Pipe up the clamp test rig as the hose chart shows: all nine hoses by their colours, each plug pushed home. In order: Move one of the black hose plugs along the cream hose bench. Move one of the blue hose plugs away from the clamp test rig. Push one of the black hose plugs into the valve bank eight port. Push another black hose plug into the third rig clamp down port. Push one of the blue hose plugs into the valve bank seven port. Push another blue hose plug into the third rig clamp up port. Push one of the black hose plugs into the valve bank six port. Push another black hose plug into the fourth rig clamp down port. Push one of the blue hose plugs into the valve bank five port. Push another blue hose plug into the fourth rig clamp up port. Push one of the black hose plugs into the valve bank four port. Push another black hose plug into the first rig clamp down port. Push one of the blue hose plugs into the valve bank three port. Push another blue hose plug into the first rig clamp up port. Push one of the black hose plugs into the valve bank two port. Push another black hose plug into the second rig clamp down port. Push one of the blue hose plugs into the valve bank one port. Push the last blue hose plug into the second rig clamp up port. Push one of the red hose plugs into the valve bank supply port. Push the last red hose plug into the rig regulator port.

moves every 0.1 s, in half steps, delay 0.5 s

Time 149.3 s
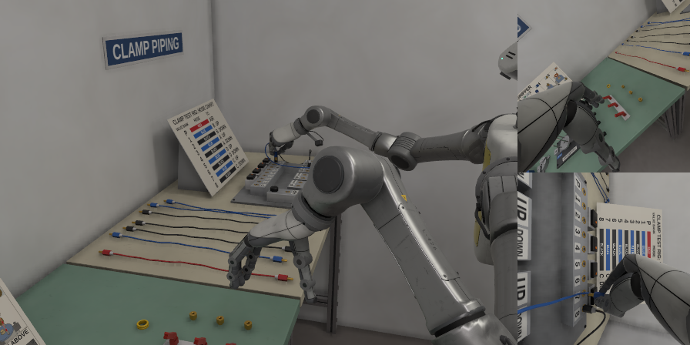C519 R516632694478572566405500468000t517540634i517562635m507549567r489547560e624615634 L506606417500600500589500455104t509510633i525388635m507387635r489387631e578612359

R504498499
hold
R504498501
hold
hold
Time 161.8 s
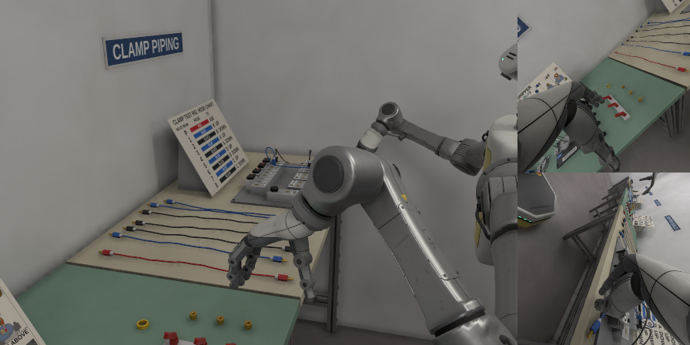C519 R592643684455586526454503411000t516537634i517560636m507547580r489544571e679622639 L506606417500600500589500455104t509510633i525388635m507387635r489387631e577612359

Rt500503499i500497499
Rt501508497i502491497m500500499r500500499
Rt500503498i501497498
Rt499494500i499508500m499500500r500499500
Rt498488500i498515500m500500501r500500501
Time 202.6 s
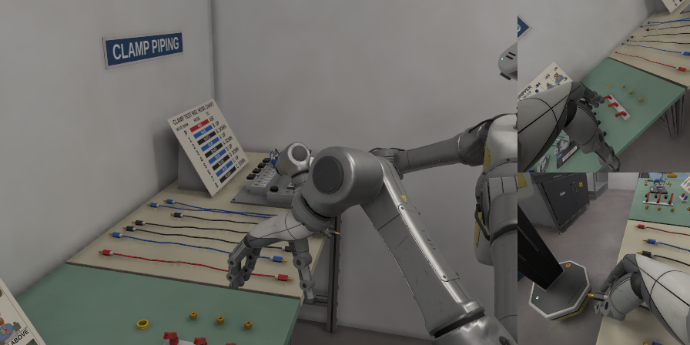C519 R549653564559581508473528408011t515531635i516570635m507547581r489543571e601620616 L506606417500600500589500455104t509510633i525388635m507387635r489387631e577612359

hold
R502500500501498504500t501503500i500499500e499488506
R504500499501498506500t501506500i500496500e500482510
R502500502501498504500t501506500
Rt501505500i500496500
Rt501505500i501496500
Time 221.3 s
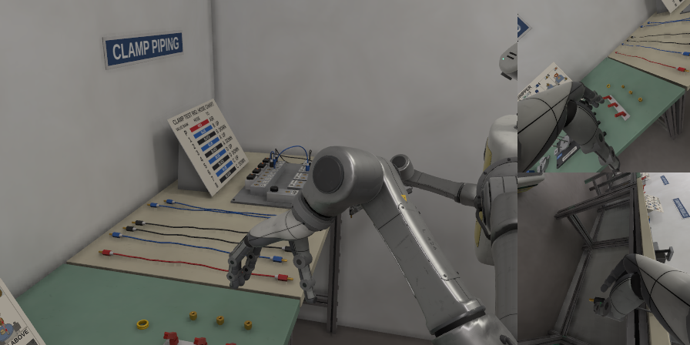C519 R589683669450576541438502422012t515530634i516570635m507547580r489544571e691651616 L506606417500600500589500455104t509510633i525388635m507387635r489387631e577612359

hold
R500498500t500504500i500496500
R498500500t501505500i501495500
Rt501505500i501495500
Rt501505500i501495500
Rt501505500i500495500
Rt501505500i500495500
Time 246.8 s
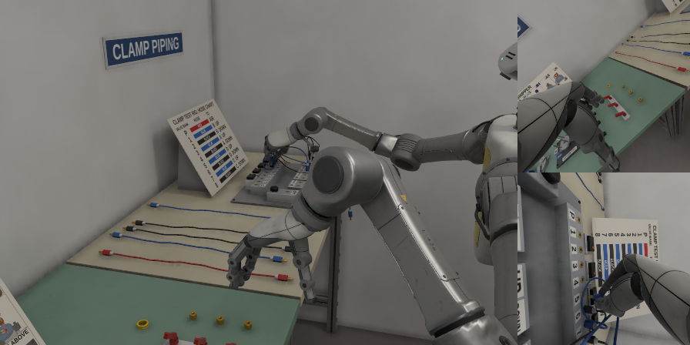C519 R511632677478573565404496473001t516538635i517561636m507549567r489547560e626616635 L506606417500600500589500455104t509510633i525388635m507387635r489387631e578612359

R498506502t502519493
R494502503t502519493
R492502503t502519493
R494500503t502523492i504477490
R498498500t502519493i504480492
R500500500t502519493
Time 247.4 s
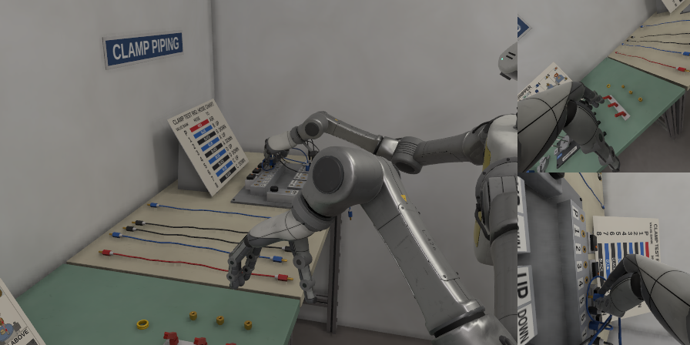C519 R511635677478572566403493475001t516538634i517561636m507549567r489547560e627618634 L506606417500600500589500455104t509510633i525388635m507387635r489387631e577612359

R502506500t502519494
R502512500t502519494
R502512500t502523492i500477490
Rt503526490i501473488
R503512504500500500500t504530488i502470485
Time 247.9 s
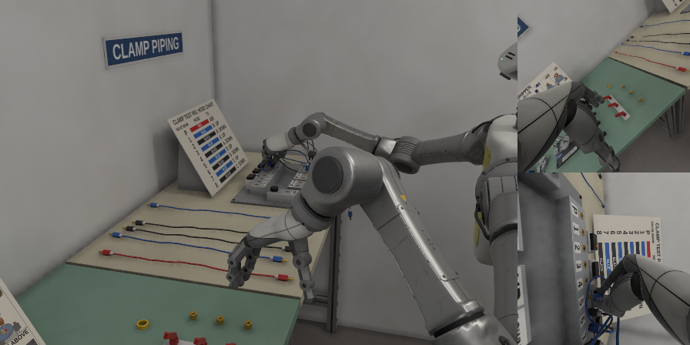C519 R509636678478572566403493475001t516538634i521561636m507549568r489547560e625618633 L506606417500600500589500455104t509510633i525388635m507387635r489387631e577612359

Rt504533485i503466482
Rt504537482i506463479
Rt505536484i507465481
R504502501t505537483i507464480
Rt505539481i508462478
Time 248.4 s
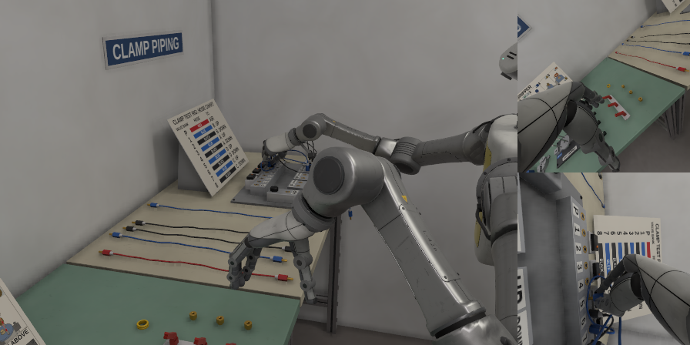C519 R509636678477572566404493475000t516538634i520561636m507549568r489547560e625618633 L506606417500600500589500455104t509510633i525388635m507387635r489387631e577612359

R504508501t505539481
R504514501t505539481
R503520504t505539481
R503522504t505539481
R503526504t505539481
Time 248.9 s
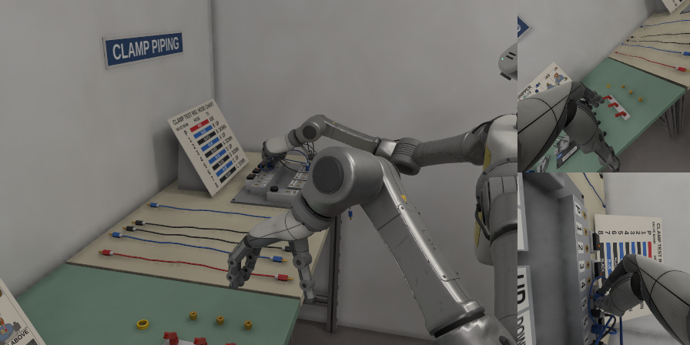C519 R509637678477572566404493475000t516538635i517561636m507549568r489547560e625619633 L506606417500600500589500455104t509510633i525388635m507387635r489387631e577612359

R503526506t505539481
Rt505539481
Rt505539481
R501518506t505539481
R501514506t505539481
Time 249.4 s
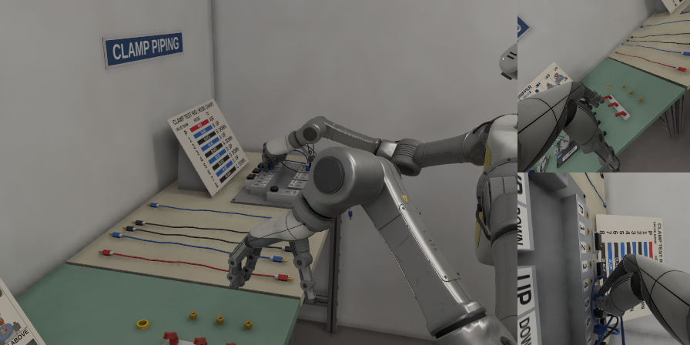C519 R509639678477571566404493474000t516538635i517560636m507549568r489547560e626620633 L506606417500600500589500455104t509510633i525388635m507387635r489387631e577612359

R503508504t505539481
R503500504t505539481
R503496504t505539481
R502494502t505539481
Rt505539481
Rt505539481
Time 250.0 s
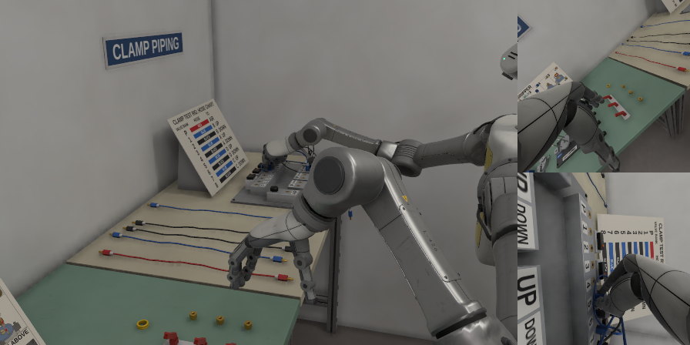C519 R509640678477571566404493474000t516538635i517560636m507549568r489547560e625620633 L506606417500600500589500455104t509510633i525388635m507387635r489387631e577612359

Rt505539481
Rt505539481
Rt505537483i508464480m500500501
R502498502t502523491i504478490m500500502r500498504
R502500502t500503498i501499498m500499507r500499507
Rt499493499i499510499m499499510r500498509
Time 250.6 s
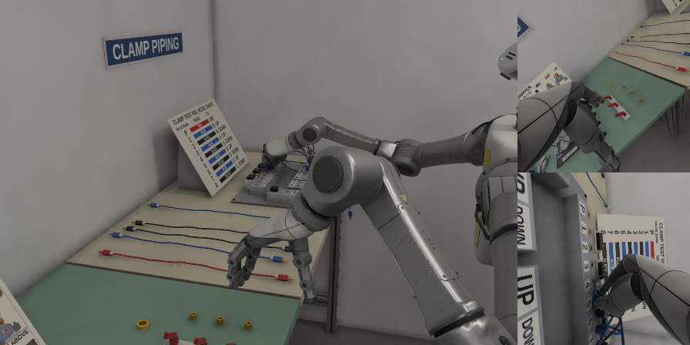C519 R509640678478572566404493475000t516538635i517560636m507549568r489547560e626620633 L506606417500600500589500455104t509510633i525388635m507387635r489387631e577612359

Rt499492499i498511499m499498508
Rt499492500i498510500m500499504r500498504
Rt500497500i498507500m500500502r500499502
R504498499t500500501i498504500m500500502
hold
Ri499501500m500500501
R506486489i499500501
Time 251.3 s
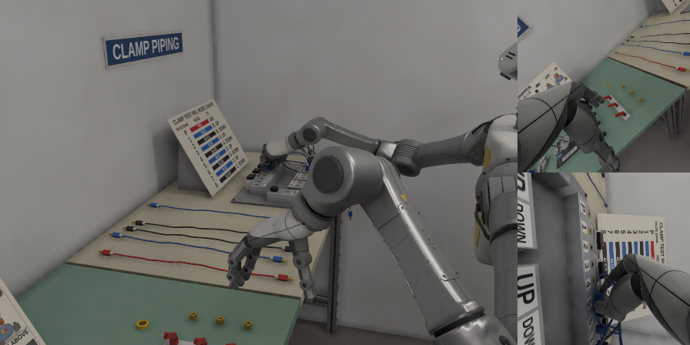C519 R509640678478572566404493475012t515531634i517571635m507547578r489544570e626620633 L506606417500600500589500455104t509510633i525388635m507387635r489387631e577612359

R513464469i499499501
R516438455
R518418450i500497500
R529408456500498498500
R545410466500494498500
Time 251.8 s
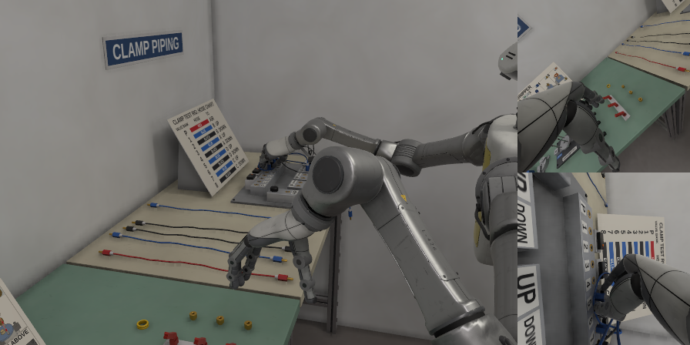C519 R510639677477572566404493475014t515530635i516574635m507547580r489543571e626620633 L506606417500600500589500455104t509510633i525388635m507387635r489387631e577612359

R570432474500490498500
R597464475500484498500
R614488478500480498500e608502526
R618500479502480498500
R618504479501480496500
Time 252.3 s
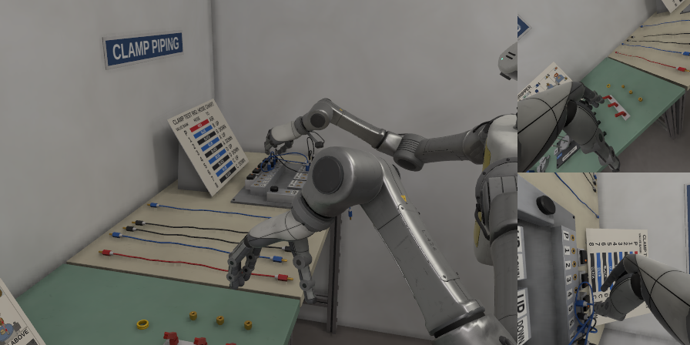C519 R516619666476571566404493473012t515531635i516572636m507547580r489543571e631615637 L506607417500600500589500455104t509510633i525388635m507387635r489387631e577612359

R616506480501478496500
R617504482499478496500
R616504480499480496500
R616504480501480496500
R616504480501480496500
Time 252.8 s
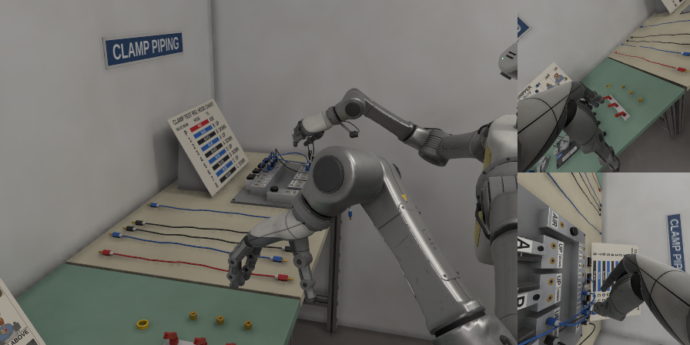C519 R543615659466570563410495457012t515531635i516571636m507547580r489543571e659615643 L506606417500600500589500455104t509510633i525388635m507387635r489387631e578612359

R613516482501478496500
R607532485499478496500
R586560495499482496500
R558588504500484498500
R531608513500488498500e524572453
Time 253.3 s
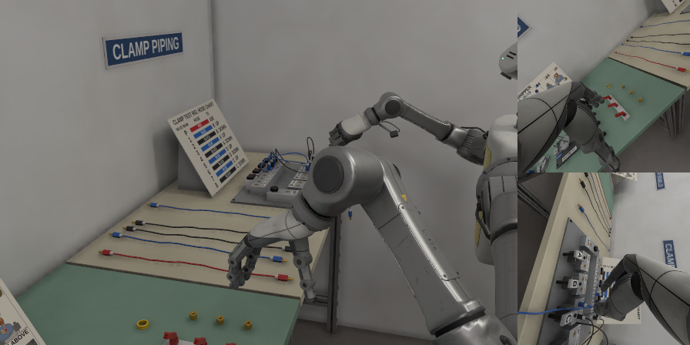C519 R573616653456570557420498440012t515531635i516571636m507547580r489543571e691614639 L506606417500600500589500455104t509510633i525388635m507387635r489387631e577612359

R515612516500490498500e507570458
R507608515500492498500
R506598513500492500500
R506582509502494500500
R503562508502496500500
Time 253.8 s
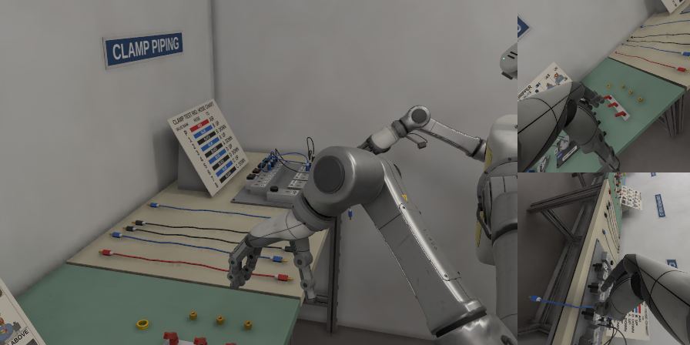C519 R592634652448570549431499428012t515531635i516571636m507547580r489543571e708627627 L506606417500600500589500455104t509510633i525388635m507387635r489387631e577612359

R503538506
R502518502
R502504500
R502500500
hold
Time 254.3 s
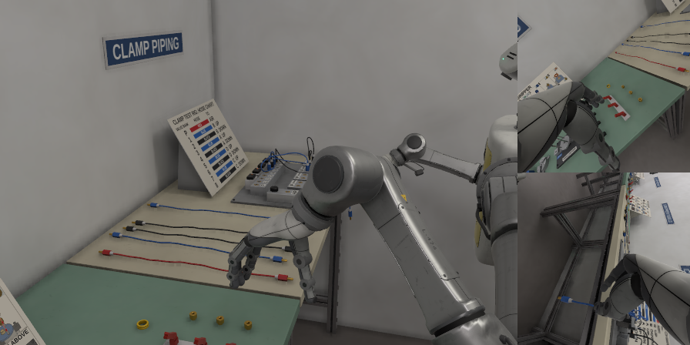C519 R592658656445570546436500423012t515531635i516571636m507547580r489543571e707640618 L506606417500600500589500455104t509510633i525388635m507387635r489387631e577612359

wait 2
R502498500500498500500
R502502500
R498516502497498496500
R496532503497496494500
R495544505497496492500
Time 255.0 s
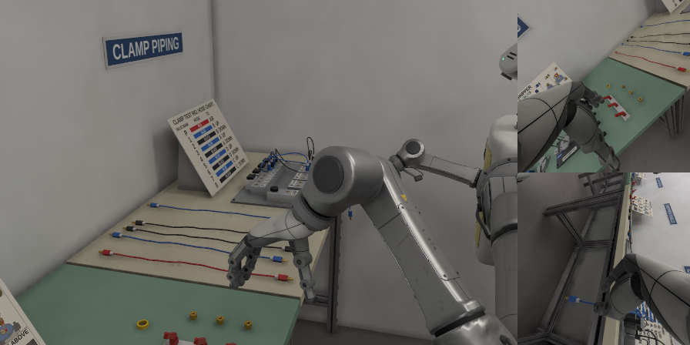C519 R593660656446570546436500423012t515531635i516571636m507547580r489543571e707641618 L506606417500600500589500455104t509510633i525388635m507387635r489387631e577612359

R495554505495494493500
R493558505495494493500
R491558508494494491500e468518502
R484546513497496492500
R476532516497496494500
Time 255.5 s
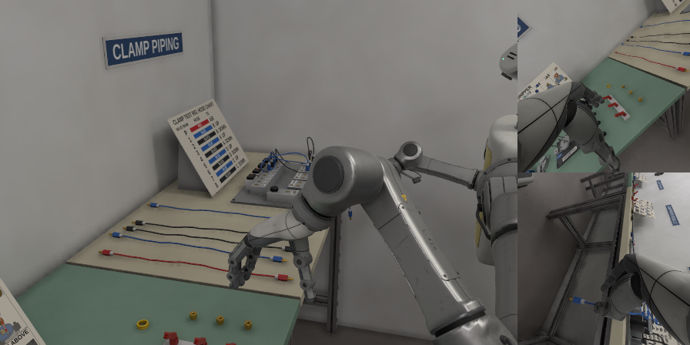C519 R592665656446573543438501422012t515531635i516571636m507547580r489543571e706642618 L506606417500600500589500455104t509510633i525388635m507387635r489387631e577612359

R474516517
R480504516
R489500508
R496498503
hold
